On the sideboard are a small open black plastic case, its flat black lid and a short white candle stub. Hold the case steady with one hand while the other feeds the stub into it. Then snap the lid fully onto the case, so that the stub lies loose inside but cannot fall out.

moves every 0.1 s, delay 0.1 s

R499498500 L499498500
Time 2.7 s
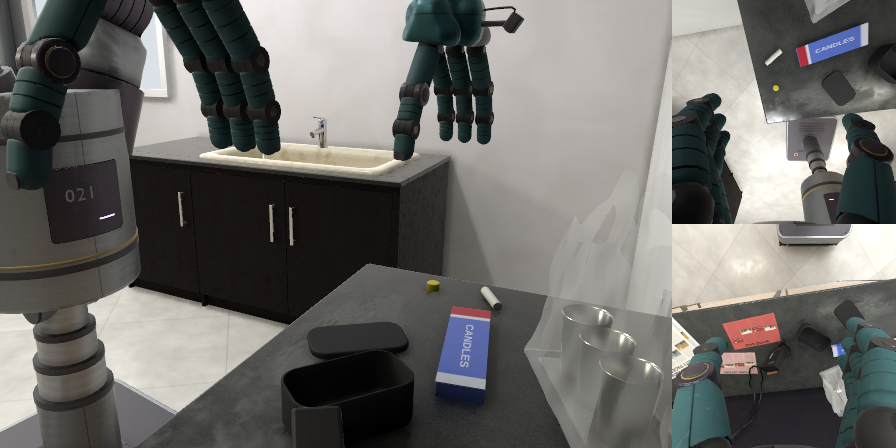C516 R456517379500600500558500582202t500381732i537616735m500616735r463616735e371371425 L542528475500600500442500418202t500620732i537383734m500383734r463383734e466386539

Li500497499r500497499
Li500483493r500483493
R498499501 Li500472487r500472487
Li500464478r500464478
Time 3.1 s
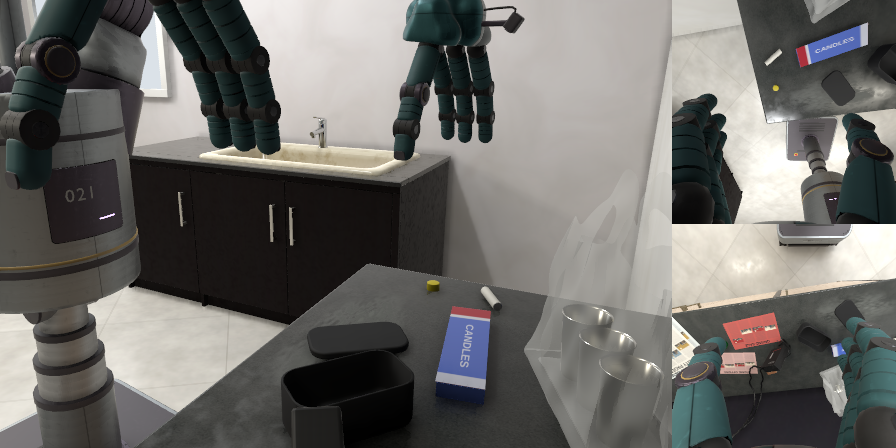C516 R456517379499600500558500582202t500381732i537616735m500616735r463616735e371372425 L542528475500600500442500418202t500620732i537372730m500383734r463372730e466386539

Li500474482r500474482
Li500481485r500481485
hold
hold
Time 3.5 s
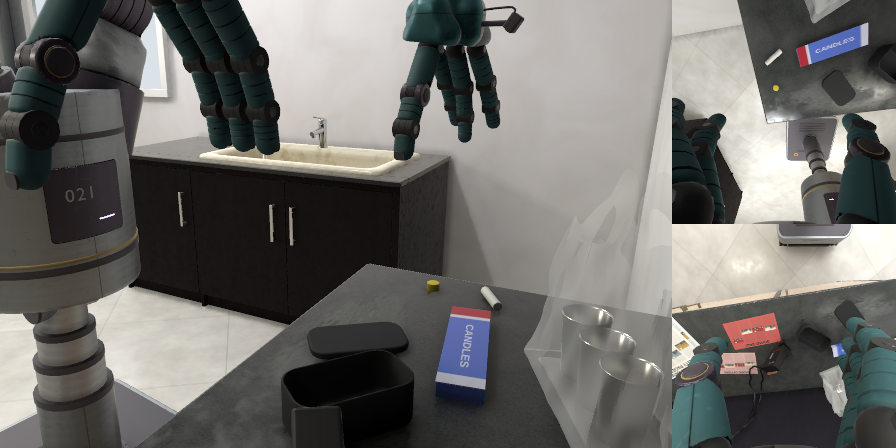C516 R455517379499600500558500582202t500381732i537616735m500616735r463616735e371371425 L542528475500600500442500418202t500620732i537338708m500383734r463338708e466386539

hold
Rr500504499
Rr500517493
Rr500527487
Rr500531483
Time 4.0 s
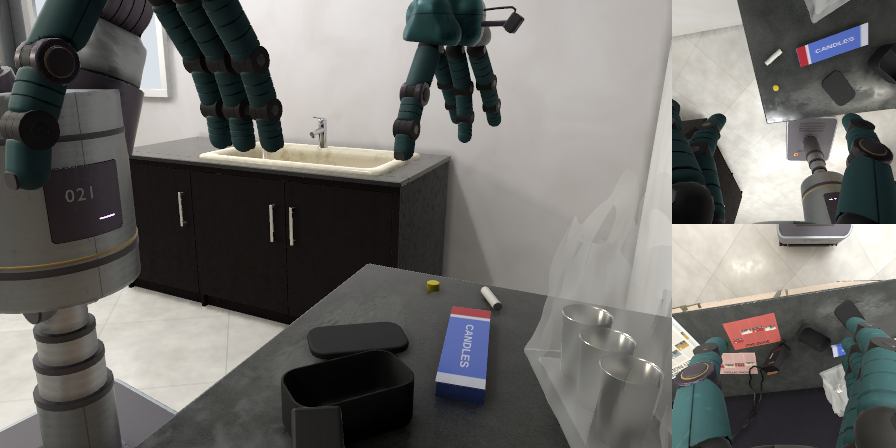C516 R455517379499600500558500582202t500381732i537616735m500616735r463628731e371371425 L542528475500600500442500418202t500619732i537336706m500383734r463336706e466386539

Rr500522486
Rr500519485
Rr500513489
hold
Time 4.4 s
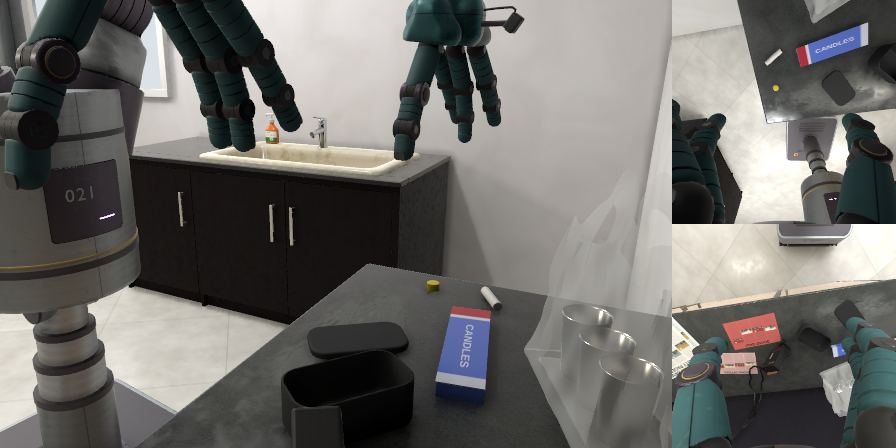C516 R455517379499600500558500582202t500380732i537616735m500616735r463659711e371371425 L542528475500600500442500418202t500619732i537336706m500383734r463336706e466386539

Rt500501500 Lm500501500
R500501500500499499500t500506500i500494500m500494500 L500501500500499500500t500494500m500506500
R502505501500497497500t500511500i500489500m500489500 L502505500500497500500t500488500m500512500
R504510501500494495500t500511500i500489500m500489500 L505511499500495500500t500489500m500512500
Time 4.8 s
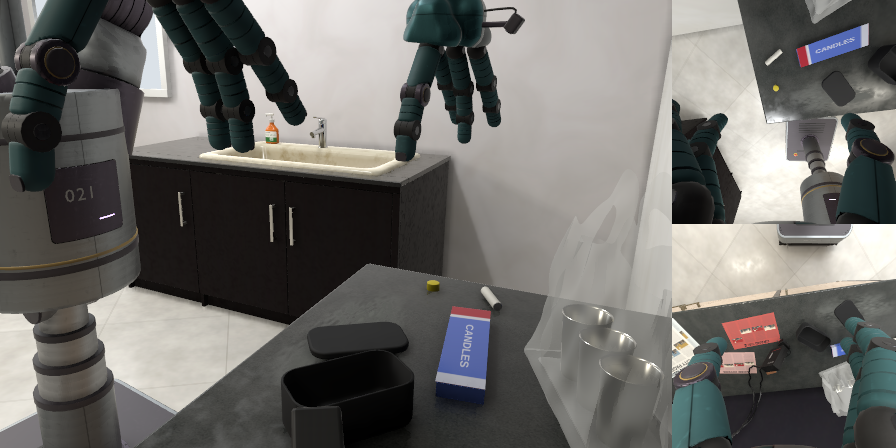C516 R456518379500600500557500582199t500385732i537612735m500612735r463664707e371372424 L542529475500600500443500418199t500615732i537336706m500388735r463336706e466386539

R505514501500491493500t500509499i500489499m500489499 L508516498500493499500t500491500m500511500
R506516500500490491500t500507500i500489500m500489500 L510518497500491499500t500493500m500511500
R506516501500490491500t500506500i500489500m500489500 L510518497500491499500t500494500m500511500
R507516501500490490500t500507500i500488500m500488500 L510518498500492499500t500494499m500511499
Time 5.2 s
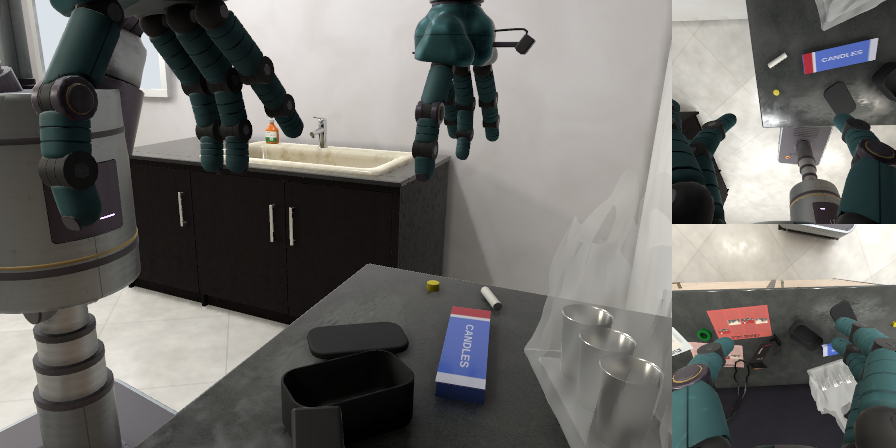C516 R459525379510600501545495589172t500397732i537596735m500596735r463664707e369373421 L546536474499600500453500412171t500603733i537336706m500404735r463336706e470391535

R507516502500490490500t500507500i500489500m500489500 L510518498499492499500t500493499m500511500
R506516501500491490500t500508500i500489500m500489500 L509518498499491499500t500492499m500512500
R507516500500491490500t500509499i500488500m500488500 L510518499500491499500t500491500m500513500
R506517500500490491500t500509499i500488500m500488500 L510519498500492499500t500491500m500512500
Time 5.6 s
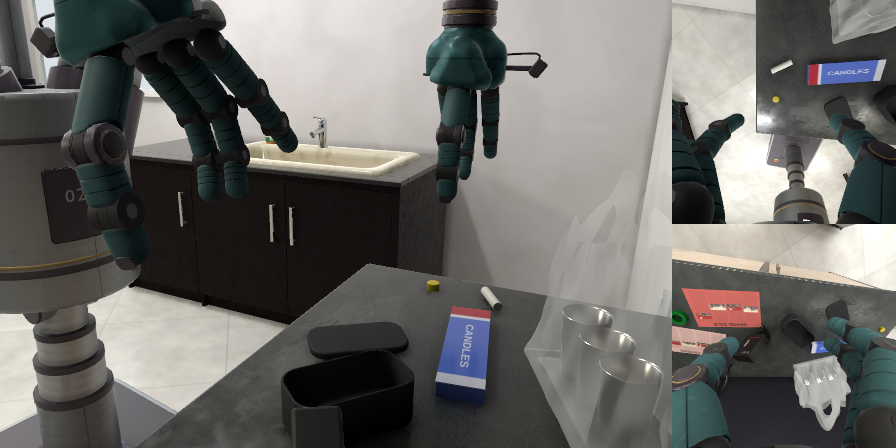C516 R463533380522598503530491595148t500405733i537582735m500582735r463664707e366375415 L551545473499600500466500406148t500595732i537336706m500419735r463336706e474398531

R507518500500490491500t500509500i500495500m500495500 L510519498500492499500t500491500m500512500
R507518501501490490500t500510500i500495500m500495500 L510518498499492498500t500491500m500512500
R507517501501490490500t500511500i500496500m500496500 L509518498499492498500t500490500m500512500
R506516500500490490500t500511500 L510518499500491498500t500489500m500511500
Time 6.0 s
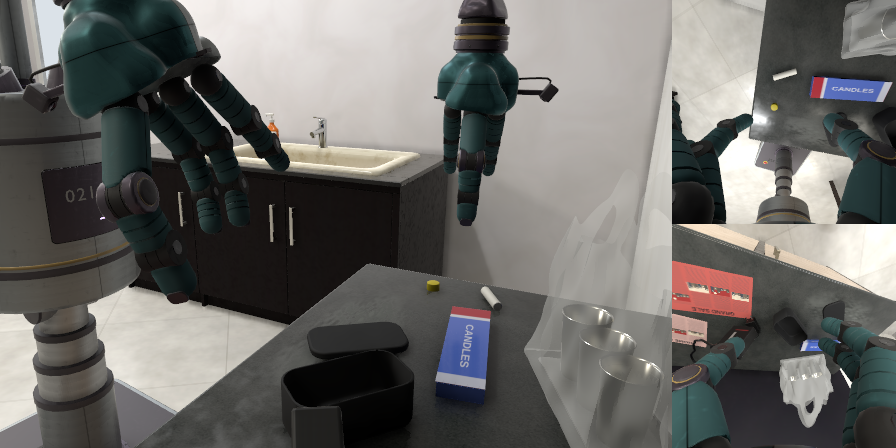C516 R467541380533594507514488598128t500417732i537573735m500573735r463664707e363381406 L556554472499600500478500402122t500584732i537336706m500434734r463336706e477406527

R507517500501490490500t500502500i500497500m500497500r500499501 L510519499500491499500t500489500m500505500
R507518500501490490500t500510500i500490499m500490499r500493506 L510519498499492499500t500490500m500504500
R508517500501491490500t500502500i500499500m500499500r500501500 L510519498499492499500t500490500
R507517500501491490500t500503500i500503500m500503500 L510520498500492499500t500489500e509526494
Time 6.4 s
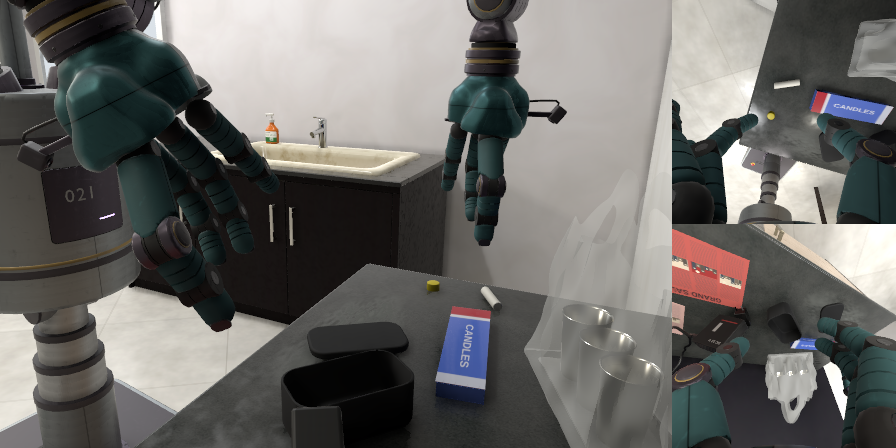C516 R471549380542590513497487599111t500426732i537565734m500565734r463661710e358391394 L560563471499600500491500400102t500572732i537336706m500442734r463336706e481414523

R507517500501490490500 L510520498500493498500t500489500
R507518500500490490500t500501500 L509522498499494498500t500494500i500503503m500511499r500503503
R508518500500490490500 L508522499499496499500t500499500i500500501m500501500r500500501
R507516500501491490500 L507522500499497499500t500497500m500502500
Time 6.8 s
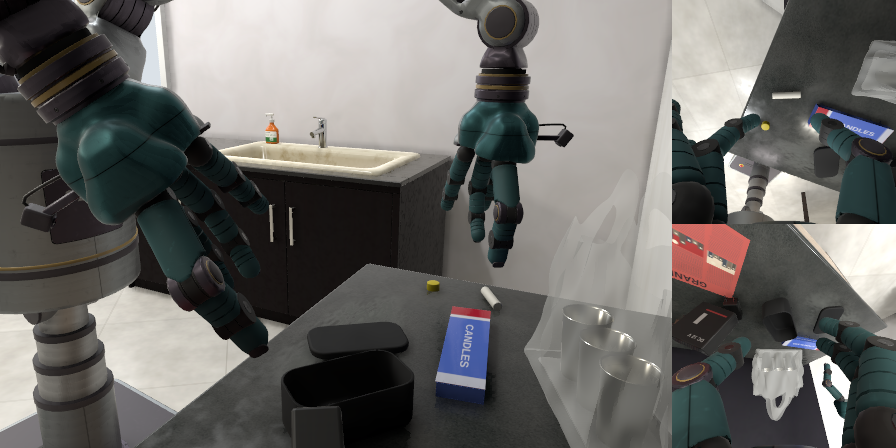C516 R475557381550584519480489597115t500426732i537570734m500570734r463664707e352405381 L565573470499600501502501400086t500562732i537337707m500448734r463337707e484424520

R506513500501493492500 L506522500m500495501
R504509500501495493500 L504521499i500498498m500496500r500498498
R503505500501497495500 L503517500t500499500
R500503500500498497500e492523489 L502512500
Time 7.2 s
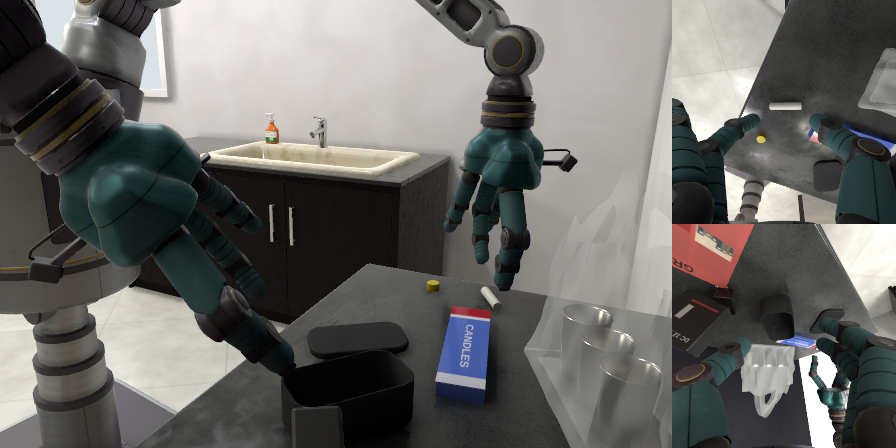C516 R478563380556579526469491595115t500427732i537570734m500570734r463664707e346420372 L567583469499600500504500400088t500560732i537338709m500444735r463338709e487434518

R499500501500500498500e496513494 L501508501
L501504501
hold
hold
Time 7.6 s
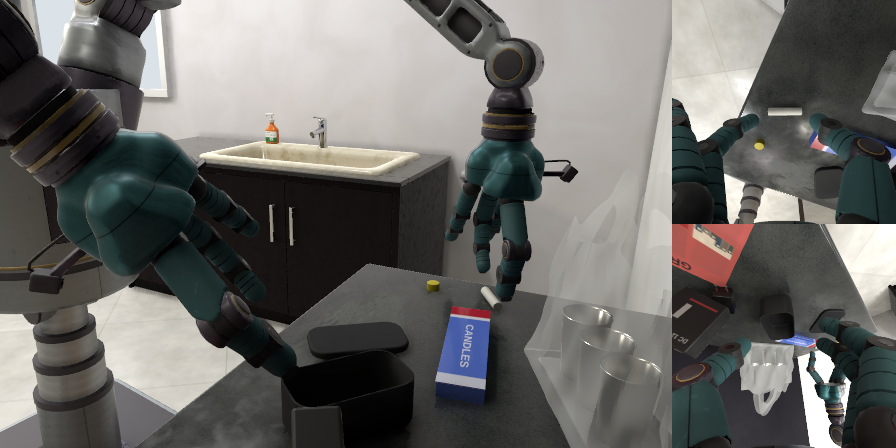C516 R478564381557578526469491595115t500427732i537570734m500570734r463664707e343424370 L568586469499600500504500400089t500560732i537338709m500443734r463338709e487437517

hold
hold
hold
R499497502 L499497501
L498496502
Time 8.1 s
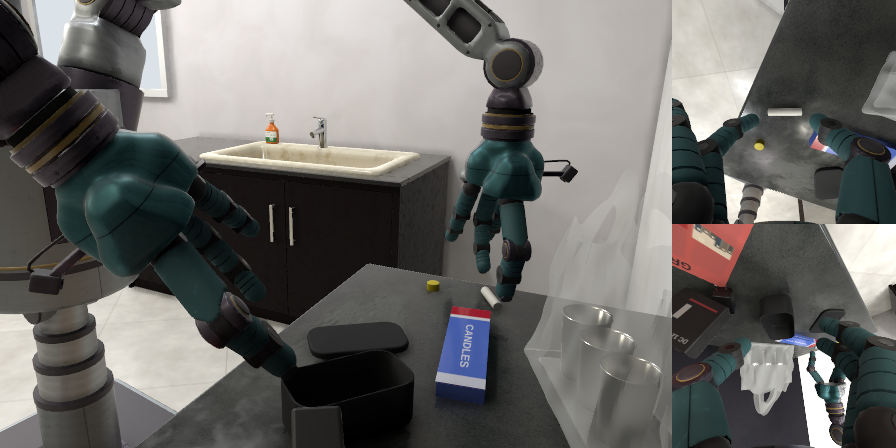C516 R478564381557578526469491595115t500427732i537570734m500570734r463664707e343424369 L568586469500600500504500400089t500560732i537338709m500443734r463338709e487437517

hold
hold
hold
L499499501500499500500
L499501501
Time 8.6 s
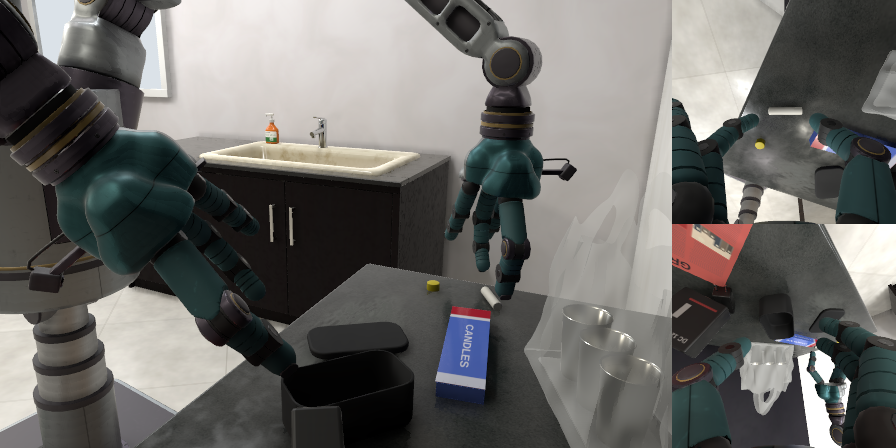C516 R478563381557578526469491595115t500427732i537570734m500570734r463664707e343424370 L568586469500600500504500400089t500560732i537338709m500443734r463338709e487436518

L498502501
L497503502
L497504502
L497504502
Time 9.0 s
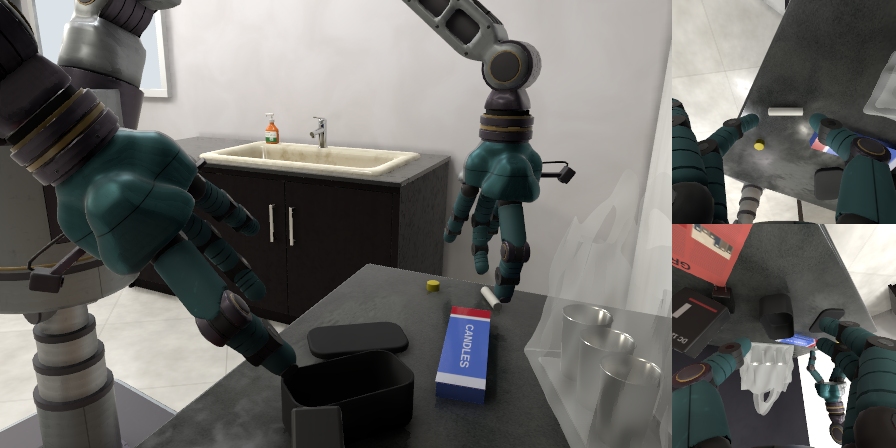C516 R478563381557578526469491595115t500427732i537570734m500570734r463664707e343424370 L568587469500600500505500400089t500560732i537338709m500443734r463338709e487437517

L497504501
L497503501
L498504501
L499504501
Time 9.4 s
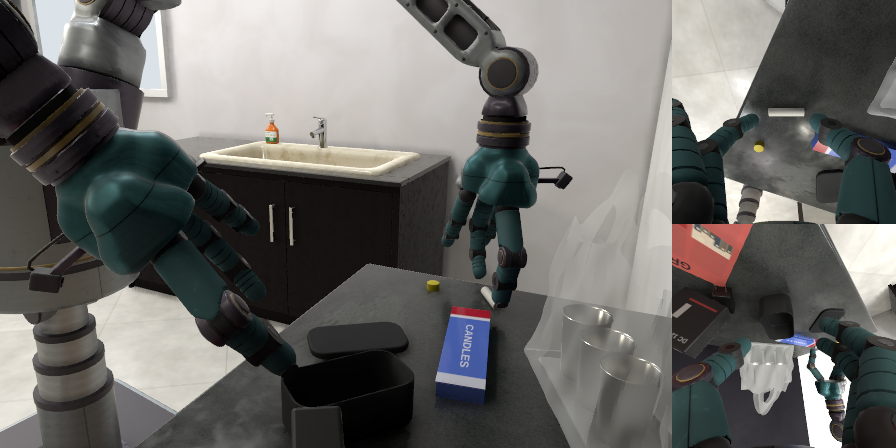C516 R478563381557578526469491595115t500427732i537570734m500570734r463664707e343424370 L567590470500600500505500400089t500560732i537338709m500443734r463338709e487438517

L499504501
L499503501
L499503501
L499503501
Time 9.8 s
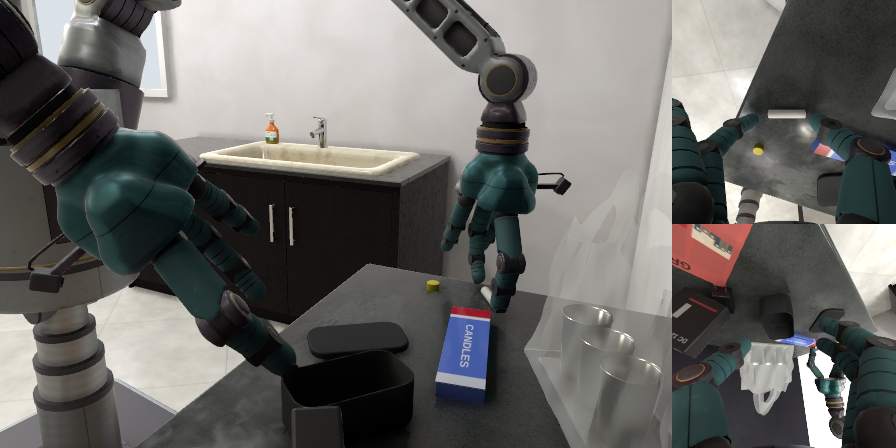C516 R478563381557578526469491595115t500427732i537570734m500570734r463664707e343424370 L567592470500600500505500400089t500560732i537338709m500443734r463338709e488440517

L499504501
L500504500
L500504500
L499498501
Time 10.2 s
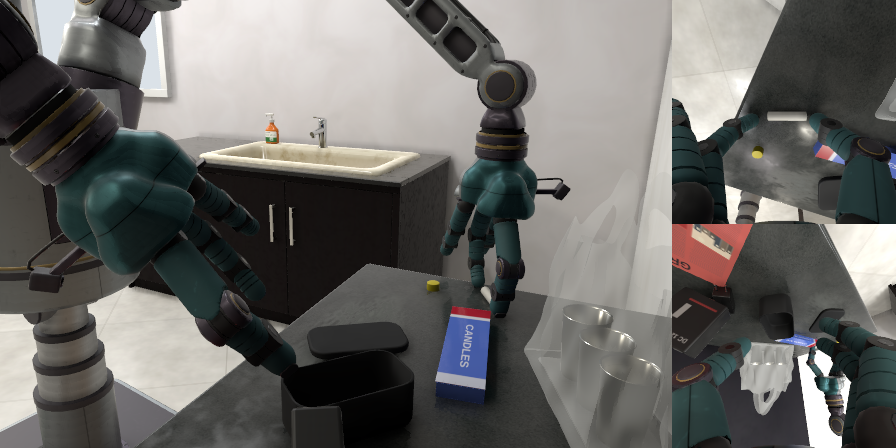C516 R478563381557578526469491595115t500427732i537570734m500570734r463664707e343424370 L567594470500600500505500400089t500560732i537338709m500443734r463338709e488441517

hold
hold
hold
hold
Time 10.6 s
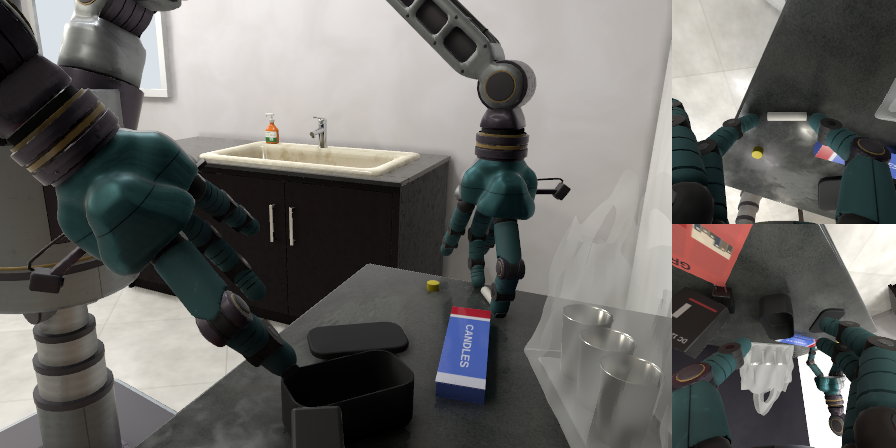C516 R478563381557578526469491595115t500427732i537570734m500570734r463664707e343424370 L567594470500600500505500400089t500560732i537338709m500443734r463338709e488441517

hold
Lt500497500i500498498m500502500r500498498
Lt500492500m500508500
Lt500488500m500512500
Lt500488500m500512500
Lt500497500m500503500
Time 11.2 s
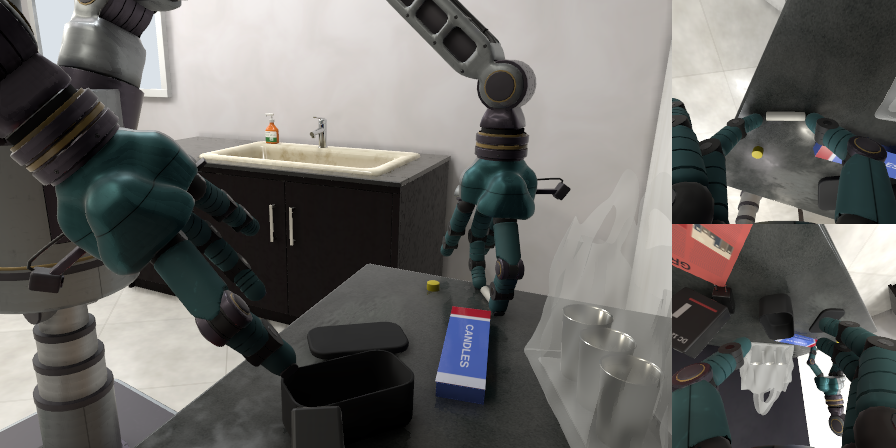C516 R478563381557578526469491595115t500427732i537570734m500570734r463664707e343424370 L567594470500600500505500400071t500551732i537339710m500452734r463339710e488441517

Lt500494499i500501501m500508499r500501501
Lt500491498i500507505m500513497r500507505
Li500511509r500511509
Lt500490498i500510508m500514497r500510508
Li500510507r500510507
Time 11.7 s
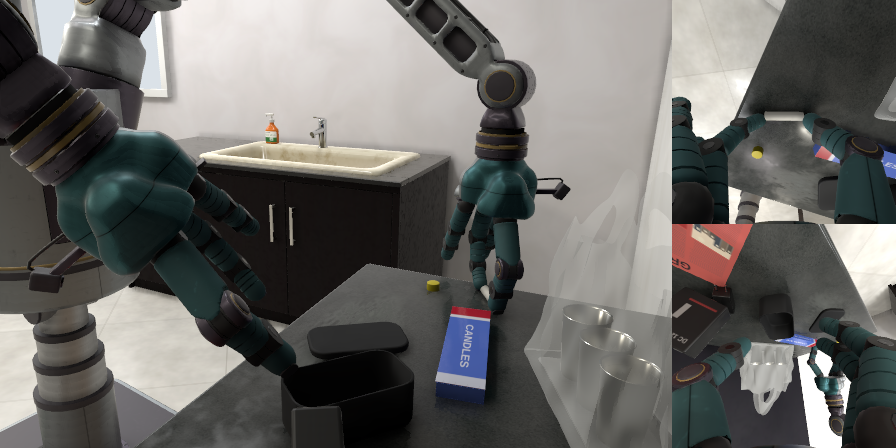C516 R478563381557578526469491595115t500427732i537570734m500570734r463664707e343424370 L567594470500600500505500400065t500548732i537347716m500455734r463347716e488441517

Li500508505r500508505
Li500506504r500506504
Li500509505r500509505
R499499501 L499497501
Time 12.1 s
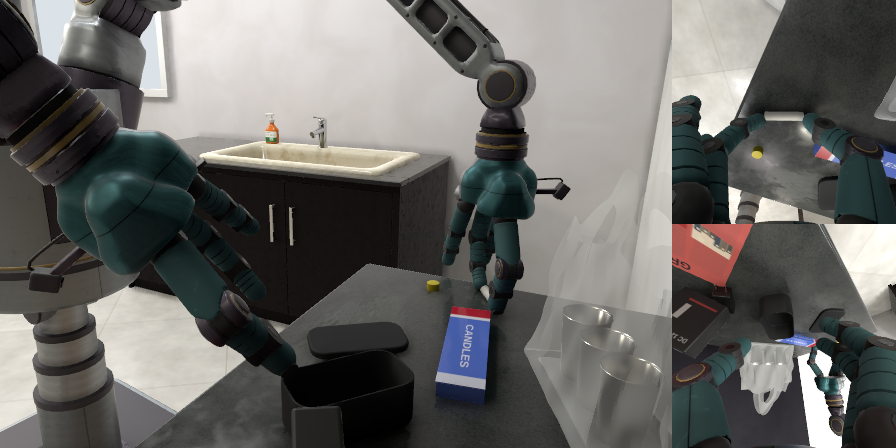C516 R478563381557578526469491595115t500427732i537570734m500570734r463664707e343424370 L567594470500600500505500400064t500548732i537357723m500455734r463357723e488441517

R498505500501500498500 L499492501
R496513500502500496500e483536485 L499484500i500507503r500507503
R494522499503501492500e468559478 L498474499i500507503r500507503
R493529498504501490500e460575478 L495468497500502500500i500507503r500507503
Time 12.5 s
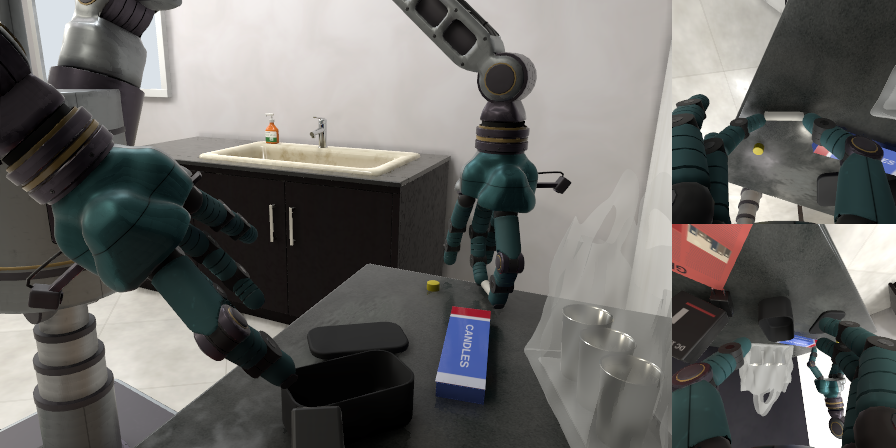C516 R477567381560575528468491594115t500427732i537570734m500570734r463664706e339429367 L567590470500600499505499400064t500548732i537368729m500455734r463368729e488439517

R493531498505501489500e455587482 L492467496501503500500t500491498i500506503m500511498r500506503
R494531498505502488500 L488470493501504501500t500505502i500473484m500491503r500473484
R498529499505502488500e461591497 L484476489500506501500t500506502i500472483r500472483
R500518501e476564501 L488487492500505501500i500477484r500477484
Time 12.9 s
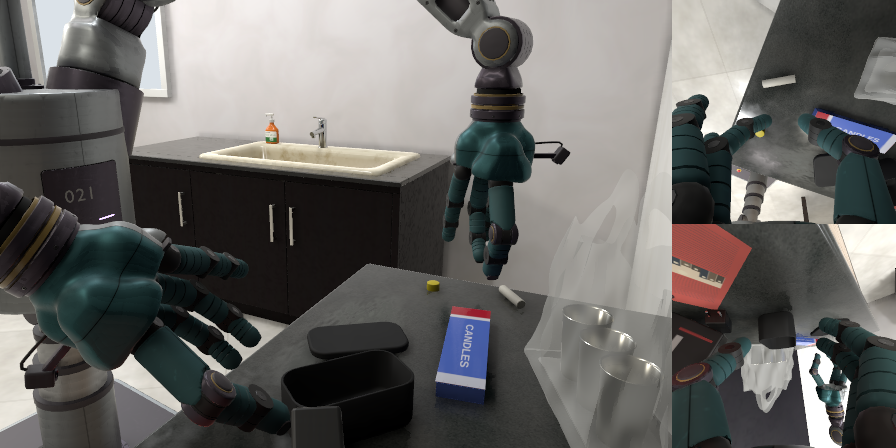C516 R476581380570564531468489594115t500427732i537570734m500570734r463664706e323460360 L563577467501600500499500400050t500541731i537357723m500463734r463357723e484428517

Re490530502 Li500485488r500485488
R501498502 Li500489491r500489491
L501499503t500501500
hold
